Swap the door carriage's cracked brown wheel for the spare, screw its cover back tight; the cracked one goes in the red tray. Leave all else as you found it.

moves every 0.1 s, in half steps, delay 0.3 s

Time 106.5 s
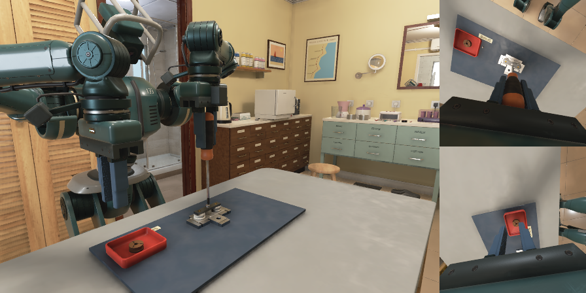C510 R458541348500600500426500567026e384491359 L492527389500600500543500590029e502474464

L500508497501432502500
L500514500501484502500
L500512503500546500500
L501508504502594499500
L502508503502616499500
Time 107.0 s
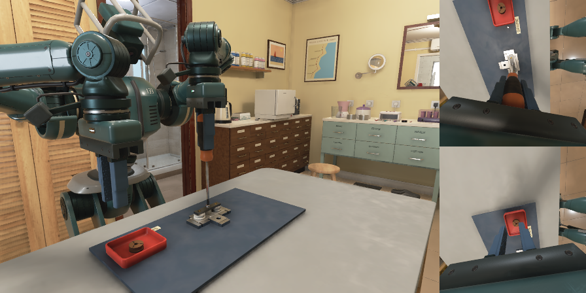C510 R458541348500600500426500567026e384491359 L492528389500600500461500592029e499471463

L502508503502620499500
L504508502502620499500
L504508502502620499500
L506508501502622499500e508512501
L506508501502622499500
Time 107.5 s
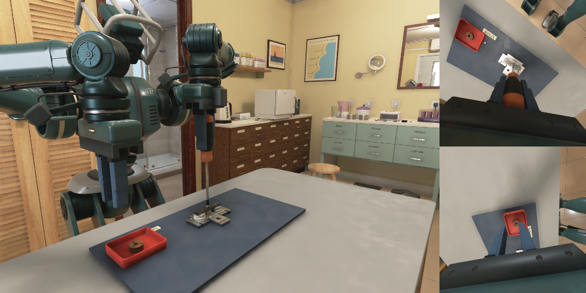C510 R458541348500600500426500567026e384491359 L492528389500600499538501593029e502474464

L506508501502620499500
L506508501502620499500
L504508499500620497500
L504508499500620497500
L503508498502622499500
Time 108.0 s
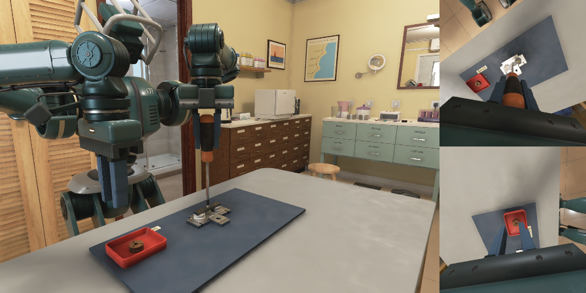C510 R458541348500600500426500567026e384491359 L493528389500600500600500495029e504478463

L505508496502622499500
L502508496502620499500
L500510497502620499500
L500510497500620497500
L500510497502622499500
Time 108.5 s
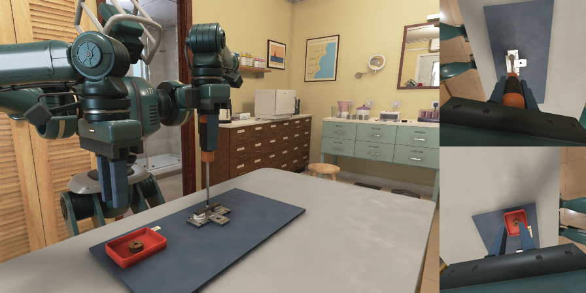C510 R458541348500600500426500567026e384491359 L494528389500600500548500412029e505482463

L500510497502622499500
L499510498502620499500
L497510500502620499500
L497510500502612499500e501504502
L500510500502572499500
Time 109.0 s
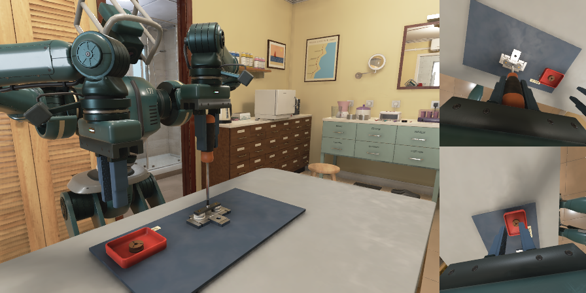C510 R458541348500600500426500567026e384491359 L493528388500600500433500426029e505485461

hold
hold
hold
L500500500
L500490500503494500500
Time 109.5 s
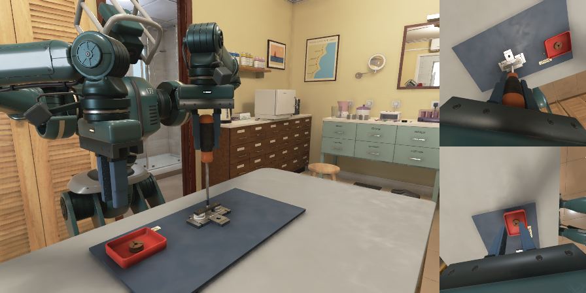C510 R458541348500600500426500567026e384491359 L493528388500600499402500481029e505485461

L503488500501454502500
L503492500500408500500
L503498500500388500500
L501500502498384501500
L502500503497384500500
L502500503498384501500
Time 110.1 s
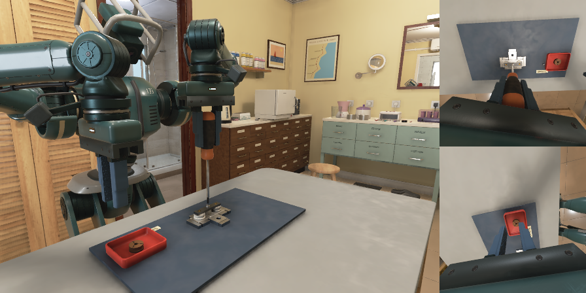C510 R458541348500600500426500567026e384491359 L493527388500600500415500448029e504484461

L502500503498384501500
L502500503500384500500
L500500503500384500500
L498500501498384501500e497484505
L500500503498384501500
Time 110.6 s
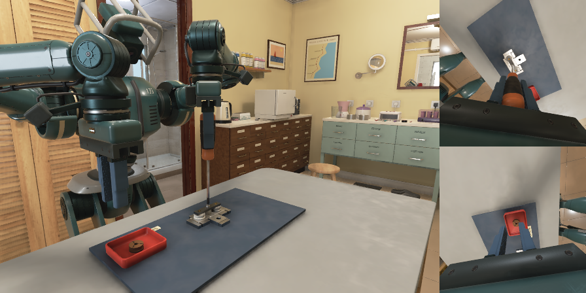C510 R458541348500600500426500567026e384491359 L494527389500600500519500402029e505482462

L498500504498382501500
L497500502498382501500
L497500500498384501500
L497500500500384500500
L496500501500384500500
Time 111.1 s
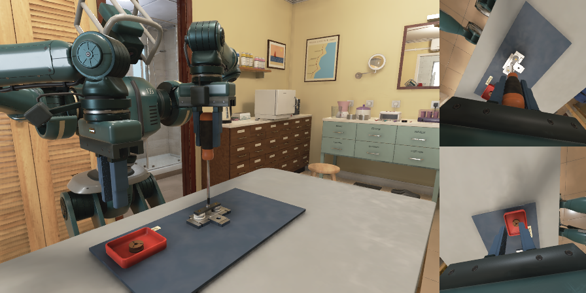C510 R458541348500600500426500567026e384491359 L493527389500600500596500473029e505479463

L497500500498384501500e490480503
L497500500498384501500
L496498498498384501500
L498500497498384501500
L498500497498384501500
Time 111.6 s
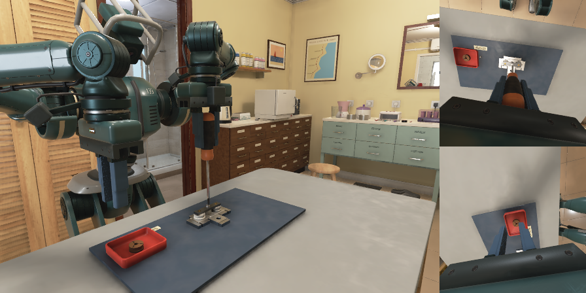C510 R458541348500600500426500567026e384491359 L493527389500600500575500566029e503475464

L500500497500392503500
L500506497500434500500
L500514500500484500500
L501510502500546500500
L502510503502594499500
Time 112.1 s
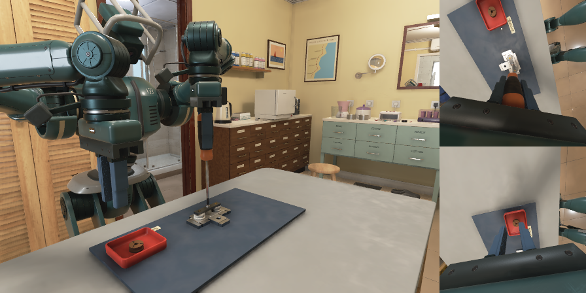C510 R458541348500600500426500567026e384491359 L492528389500600500472500596029e500471464

L502508503502616499500
L502508503502620499500
L504508502502620499500
L504508502502620499500e509512498
L504508502502620499500
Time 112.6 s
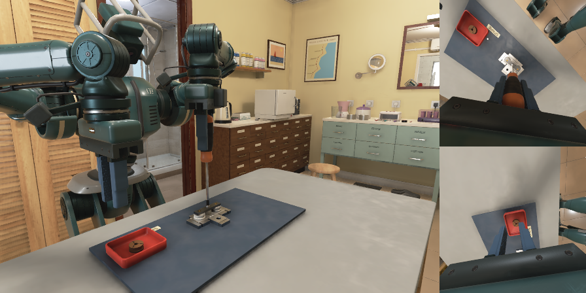C510 R458541348500600500426500567026e384491359 L492528389500600499536501593029e502474464

L506508501502620499500
L506508501502620499500
L506508501502620499500
L504508499500622497500
L503508498502622496500
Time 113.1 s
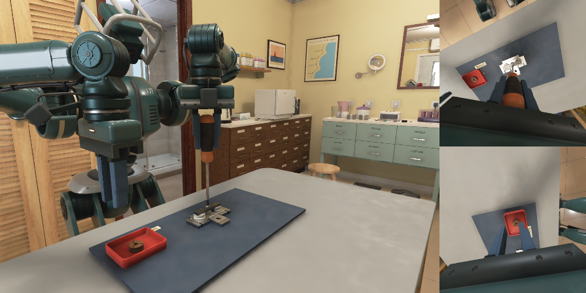C510 R458541348500600500426500567026e384491359 L493528389500600500598500519029e504477464

L503508498503620498500
L503508498502620499500
L503510498502620499500
L502510496502620499500
L500510497502620499500
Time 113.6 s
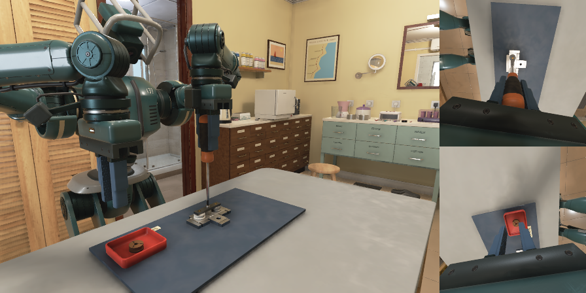C510 R458541348500600500426500567026e384491359 L493528389500600500560500420029e505481463

L500510497502620499500
L499510498502620499500
L499510498502620499500e499506496
L497510500502622499500
L497510500502612499500
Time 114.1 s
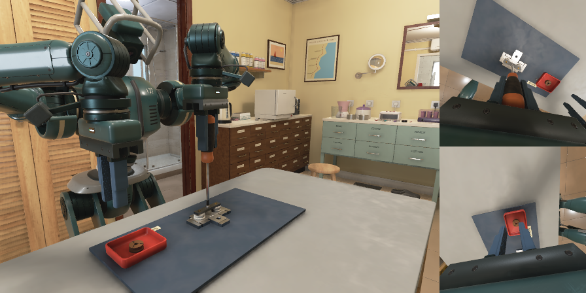C510 R458541348500600500426500567026e384491359 L493528388500600500444500417029e505484461

L500510500502570499500
L500510500503526500500
hold
hold
L501498502
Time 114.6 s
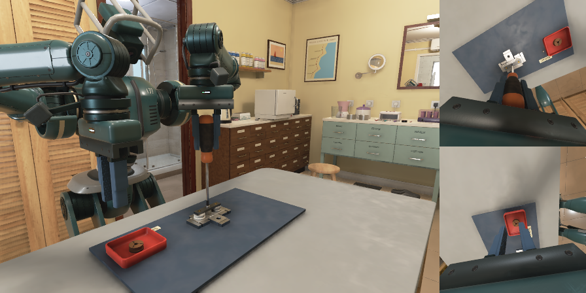C510 R458541348500600500426500567026e384491359 L493528388500600499401500489029e505486461

L501490502500494500500
L501488502500452500500
L501494502500408500500
L503498500498388501500
L503498500498384501500
L504498502498384501500
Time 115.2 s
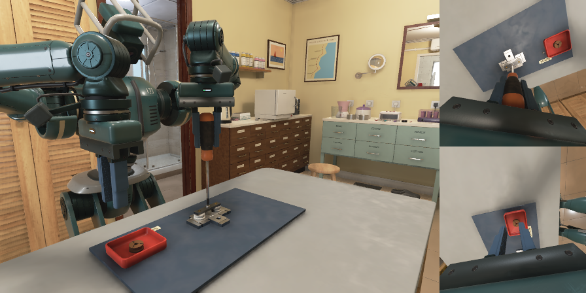C510 R458541348500600500426500567026e384491359 L493527388500600500403500475029e505485461

L501500502498384501500
L501500502498384501500e498486504
L502500503498384501500
L501500504498384501500
L500500503500384503500
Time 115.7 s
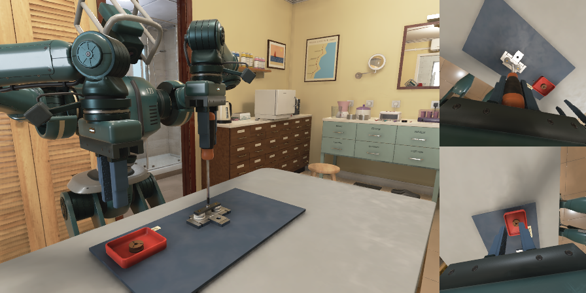C510 R458541348500600500426500567026e384491359 L493527388500600500477500403029e505483462

L500500503501382502500
L498500501500382500500
L497500502498384501500
L497500502498384501500e497482505
L498500501500384500500
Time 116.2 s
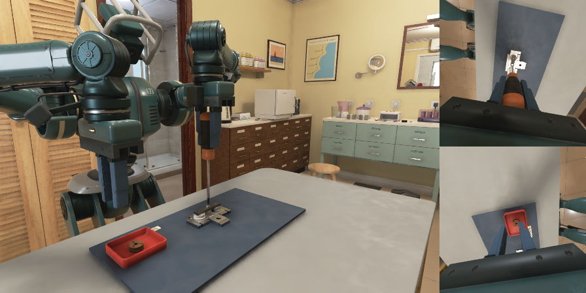C510 R458541348500600500426500567026e384491359 L494527389500600500577500436029e505480463

L496500501500384500500
L496500498498384501500
L497500500498384501500
L498500497498384501500
L498500497500384500500
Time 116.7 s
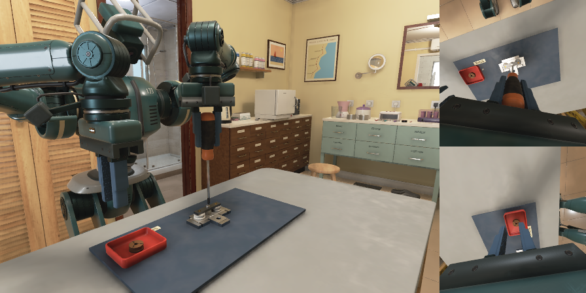C510 R458541348500600500426500567026e384491359 L493527390500600500596500529029e503476464

L498500497500384500500e482480499
L498500497498392501500
L500506500498432501500
L500514500
L500512500501496502500
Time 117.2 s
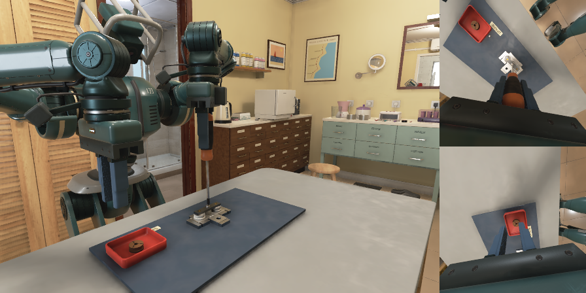C510 R458541348500600500426500567026e384491359 L492528389501600500506500600029e500472464

hold
hold
hold
hold
L501508502502552499500
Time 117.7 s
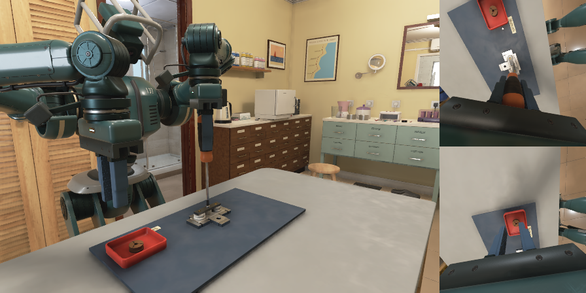C510 R458541348500600500426500567026e384491359 L492528389500600500475500597029e500471464

L502508503502602499500
L504508505502618499500
L504508505502620499500
L504508502503620498500
L504508502503620498500
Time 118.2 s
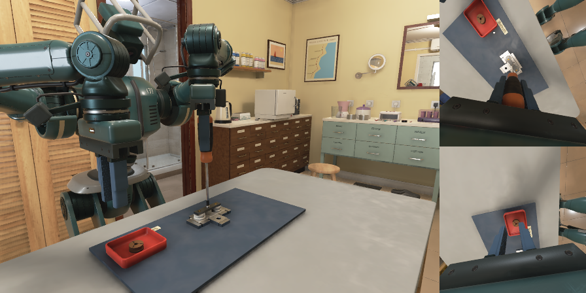C510 R458541348500600500426500567026e384491359 L492529389500600500501500600029e501473464

L506508501502622499500
L506508501502622499500
L506508501502620499500
L504508499502620499500
L504508499502620499500e502510496
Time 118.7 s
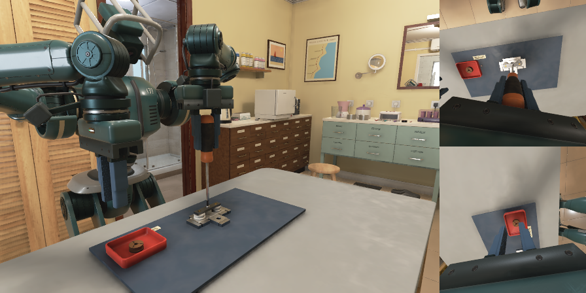C510 R458541348500600500426500567026e384491359 L493529389500600499595500533029e504477464

L503508498502622496500
L503508498502622496500
L503510498502622499500
L503510498502622499500
L500510497502618499500
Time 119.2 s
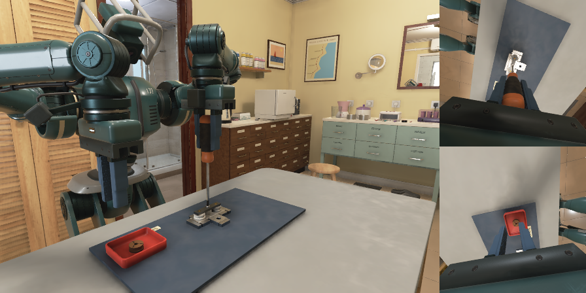C510 R458541348500600500426500567026e384491359 L493528389499600499579500438029e505480463

L500510497502592499500
L500500500500478500500
hold
hold
hold
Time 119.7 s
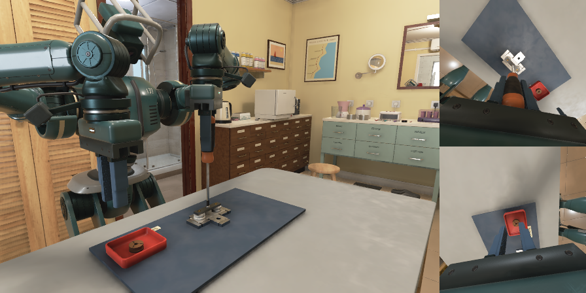C510 R458541348500600500426500567026e384491359 L494528388500600500478499402029e505484462

hold
R500500500500500500519 L502500499500506500500
L502500499500512500500
L500494500
L500486500500504500500
L500474500
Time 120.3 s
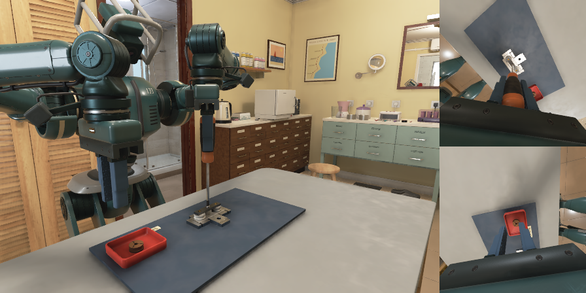C510 R458541348500600500426500567027e384491359 L494528388500600500500500400029e506483462

L500468500
L500472497495504504500
R501498502502500499500 L501480494489512509500
R512490509506500495500 L503490490478522514500
R524476517513500487500 L503498485470530521500
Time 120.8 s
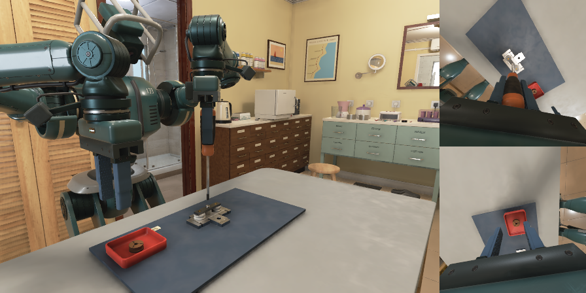C510 R458541348500600500426500567045e384491359 L494524388499600500495500400029e504481462

R541460529522500480500 L505504483463536524500
R556446540532500472500 L504508482457540523500
R570436550537500466500 L505510481452542523500
R574434556540502464500 L505510481449540520500
R573440557540502464500 L506510482453532514500
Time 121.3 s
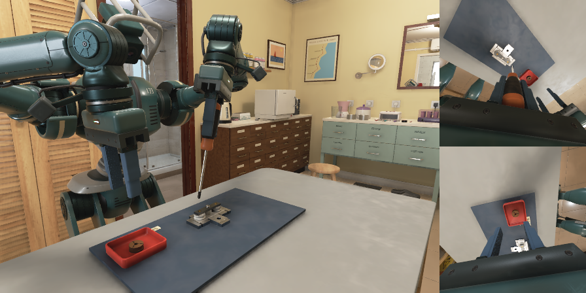C510 R463536352509599510426500567045e385491359 L494521385482596480475475406029e513485469

R569450552537500469500 L506510485457526511500
R559472546527500476500 L501508489468520508500
R549498543518500484500e518512501 L502506493478512504500
R537522537510500490500 L500502497490506503500
R529538531
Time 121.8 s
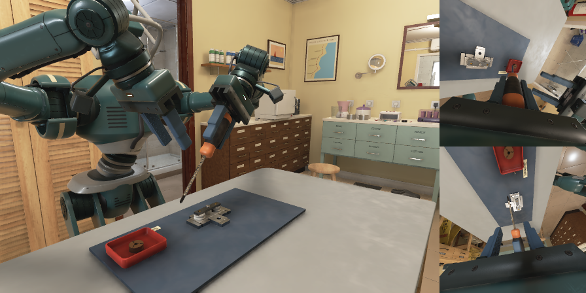C510 R480521364537584539427500568045e391494360 L495524381457577453456437436029e525502479

R523538526
R518530519
R511522514
R506514508
R502506503
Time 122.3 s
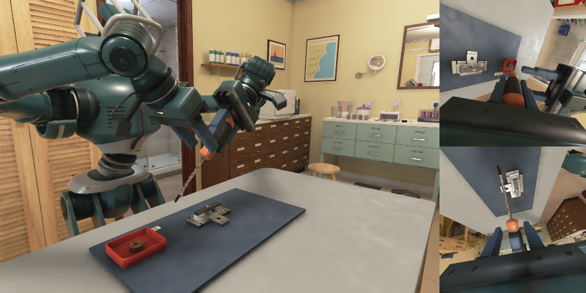C510 R492524374545574549427500568045e395498360 L496525379450569447454427449029e526507481

hold
hold
R500500500500502500460
R500500500500502500460
R499498498500500500460
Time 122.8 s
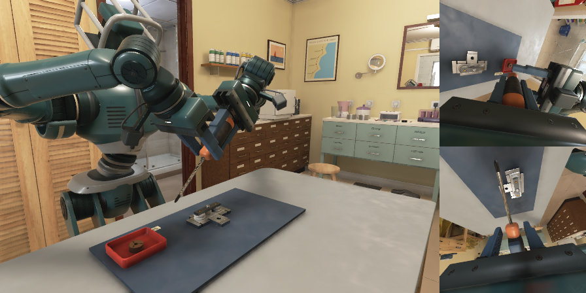C510 R494528377546574549427500568045e396500360 L496525379450569447454427449029e526507481

R500498500500498500466
hold
R500500500500500500500
hold
hold
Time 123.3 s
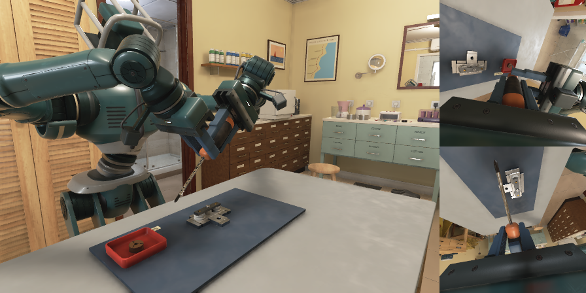C510 R494528377546574549427500568027e396500360 L496525379450569447454427449029e526507481

L500502500500500500519
hold
hold
hold
hold
hold
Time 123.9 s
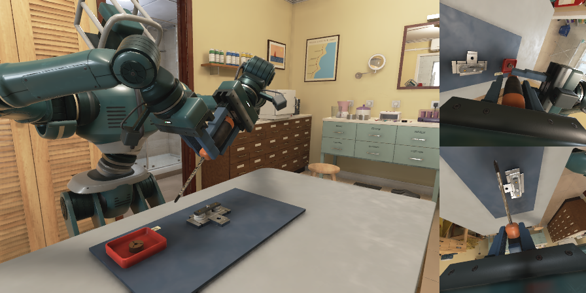C510 R494528377546574549427500568027e396500360 L496525379450569447454427449040e526507481

L505492506
L514480514
L525462529
L538444542
R506508498494500505500 L545434551
R515522493486500514500 L548432554
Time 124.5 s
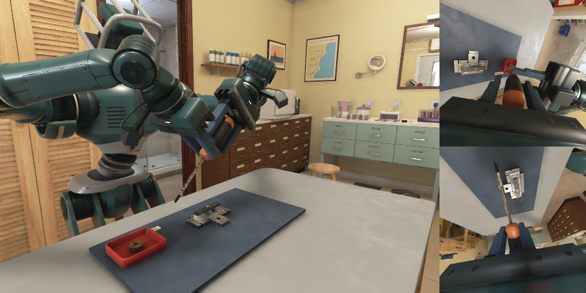C510 R494528377546574549427500568027e396500360 L497523381450569447454427449048e526506482

R529544485474500525500 L541442546e509470531
R542568479462500535500 L532456534e505474519
R550582473454500541500 L519474521e503486513
R551586470449500542500
R543582474456500537500 L501498502
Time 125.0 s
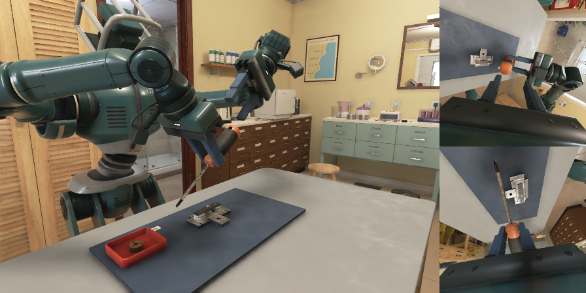C510 R498534375537584541427500568027e404497362 L509507393451569447454427449048e530499491

R532572480465502527500
R519558488478500517500 L499500498
R508546497491500507500
R502538499
R500530497
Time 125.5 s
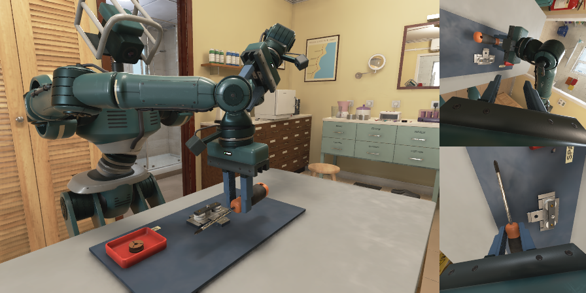C510 R509555368504600504427500568027e434498381 L511503396451569447454427449048e530497493

R500520500
R501512502
R500506500
hold
hold
